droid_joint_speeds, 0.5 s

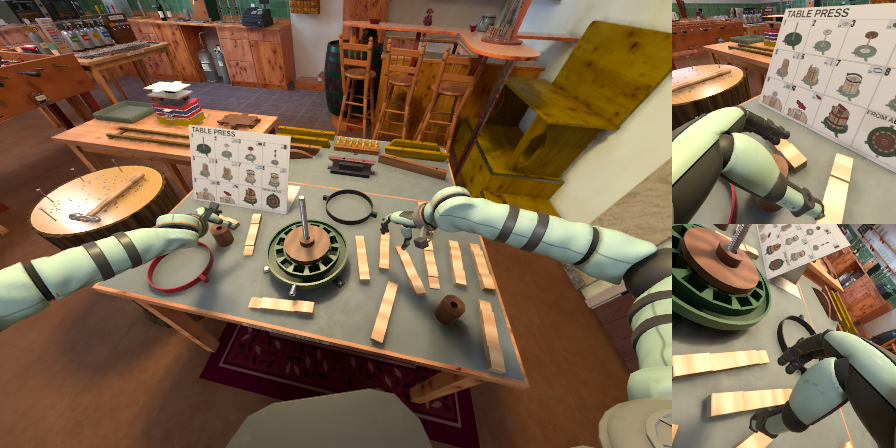R joints 52 70 -54 111 76 -58 43, 500 -218 141, 0 0 -100, 87 50 0, 57, tips 13 4 105, 20 74 105, 5 74 106. L joints 60 60 -69 88 36 -51 146, 643 270 121, 47 -48 -74, -72 -70 1, 72, tips 13 4 105, 20 -79 107, 5 -82 106. Torso joints 249. Base. Head -7 40. Camera 128 1 617, 68 -10 -73, -12 -99 2

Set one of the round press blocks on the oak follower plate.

[0.00, 0.00, 0.00, 0.00, 0.00, 0.00, 0.00, 0.30, 0.000, 0.000, 0.000, 0.000, 0.000, 0.000, 0.000, 0.000, 0.000, -0.06, -0.09, -0.02, -0.30, -0.13, 0.12, 0.07, 0.11, 0.000, 0.000, 0.000, 0.000, 0.000, 0.000, 0.000, 0.000, 0.000, 0.000, 0.000, 0.000, 0.000, 0.00, 0.00]
